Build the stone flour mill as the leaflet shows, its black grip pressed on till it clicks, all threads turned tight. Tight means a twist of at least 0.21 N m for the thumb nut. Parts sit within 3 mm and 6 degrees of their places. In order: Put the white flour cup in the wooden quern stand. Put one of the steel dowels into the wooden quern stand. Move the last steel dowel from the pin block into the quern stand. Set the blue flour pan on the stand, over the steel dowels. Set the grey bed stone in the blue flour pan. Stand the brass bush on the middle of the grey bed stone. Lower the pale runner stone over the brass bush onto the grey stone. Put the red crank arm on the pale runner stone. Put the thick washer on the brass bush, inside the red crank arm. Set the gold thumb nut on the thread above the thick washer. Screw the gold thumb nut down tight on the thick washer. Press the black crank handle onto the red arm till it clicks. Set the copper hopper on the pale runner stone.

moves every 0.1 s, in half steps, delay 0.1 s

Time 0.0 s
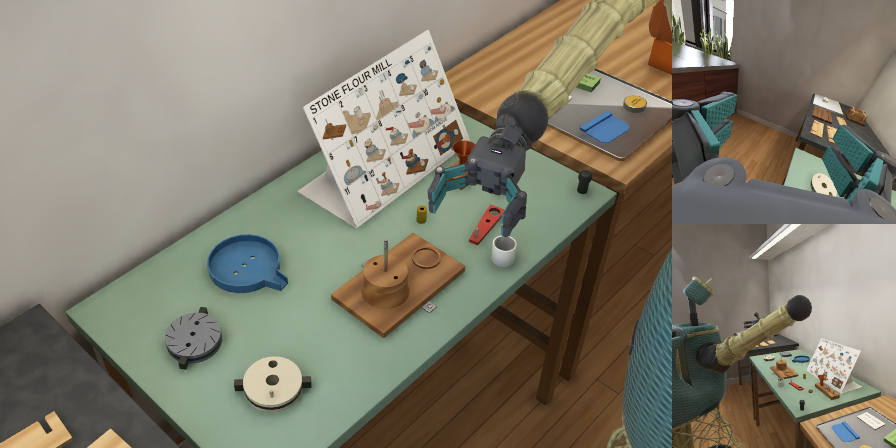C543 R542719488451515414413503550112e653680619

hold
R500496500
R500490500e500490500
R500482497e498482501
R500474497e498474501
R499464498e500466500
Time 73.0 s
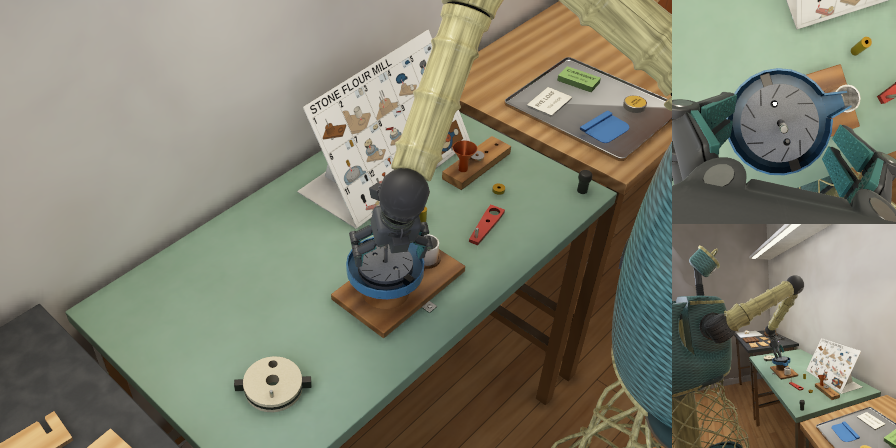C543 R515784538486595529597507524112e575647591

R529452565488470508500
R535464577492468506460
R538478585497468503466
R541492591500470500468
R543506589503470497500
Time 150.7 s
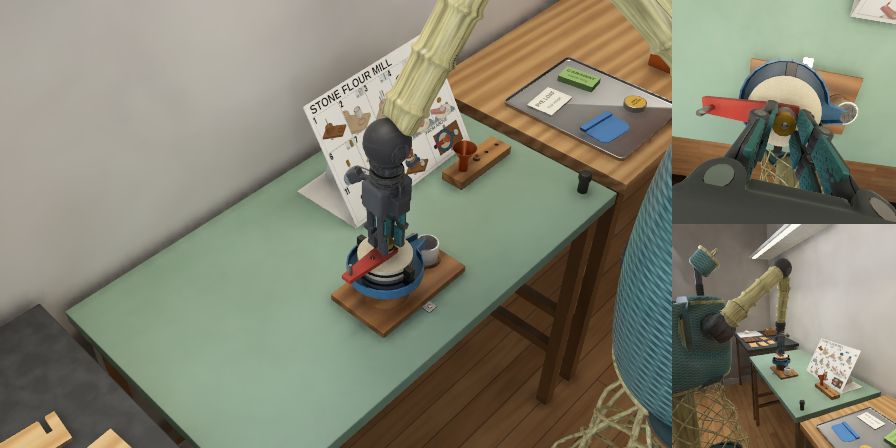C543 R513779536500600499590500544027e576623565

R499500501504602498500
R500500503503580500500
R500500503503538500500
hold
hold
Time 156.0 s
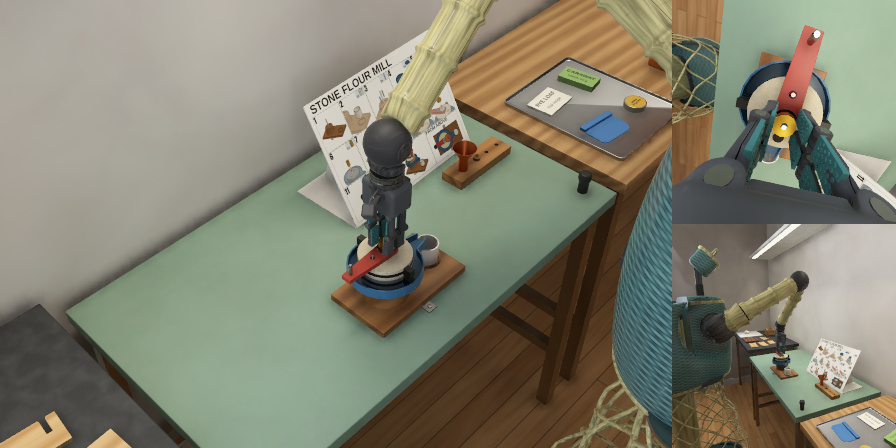C543 R513779536499600499444500583026e582642594

R499500501503564500500
R499500501501556501500
R499500501501554501500
R499500501503554500500
R499500501503556500500
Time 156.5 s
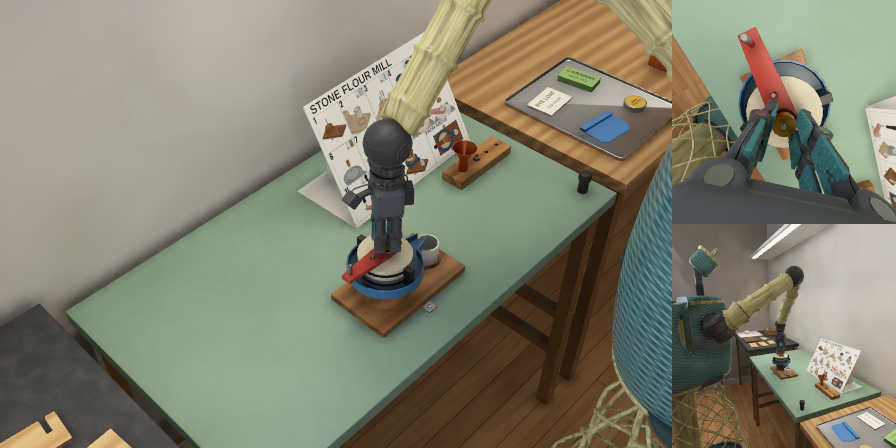C543 R513779536499600500500500600026e581636587

R499500501503556500500
R499500501501554501500e490472461
R499500501503554500500
R499500501503554500500
R499498501503556500500
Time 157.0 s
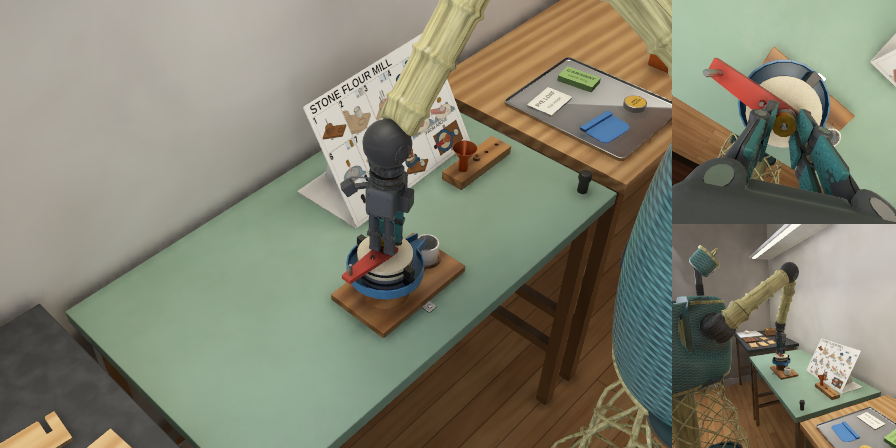C543 R513779536500600500550500586026e578630579

R499498501503556500500
R499498501503556500500
R499498501501554501500e491476456
R499498501500540500500
R499498501501528499500
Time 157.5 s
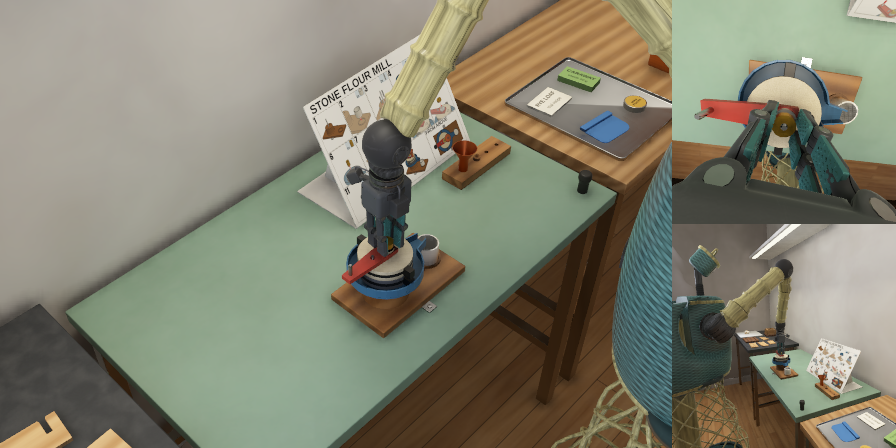C543 R513779536500600500586500550026e576625570

R500500500500496500500
hold
hold
hold
hold
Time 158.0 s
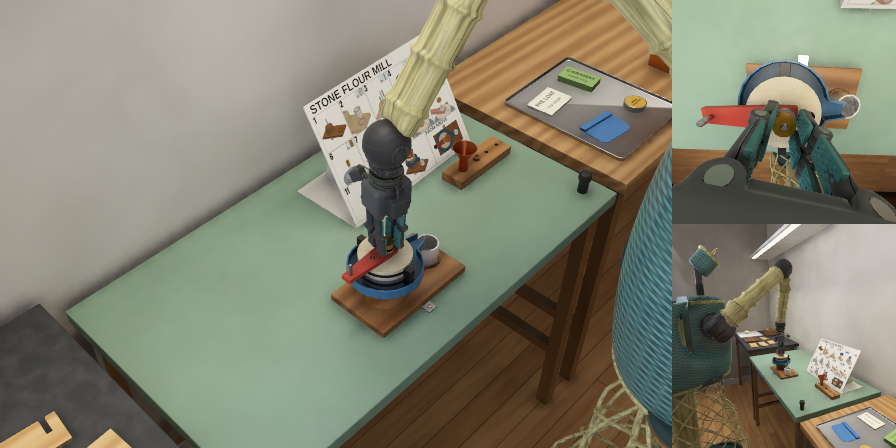C543 R513779536500600500586500551026e576625570

R500500500500498500516
hold
hold
hold
hold
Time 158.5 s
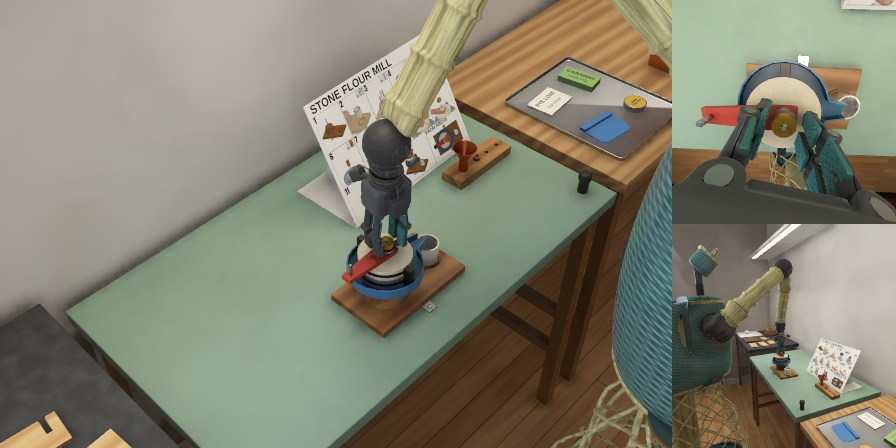C543 R513779536500600500586500551042e576625570

hold
Re502504510
Re505516530
Re510524545
Re512530552
Re512534552
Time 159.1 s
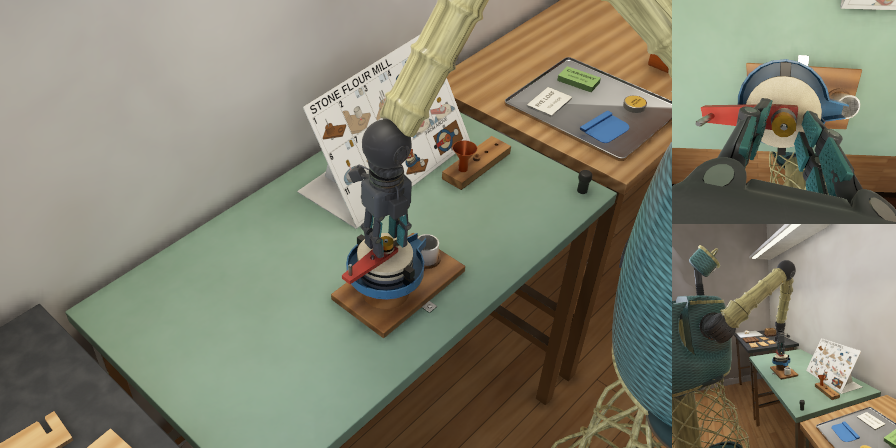C543 R513779537500600500586500551042e578630579

Re513534550
R499486499e515518536
R500468500501498501500e520494519
R501460499502486510500e527472503
R506462497505470518500e535460495
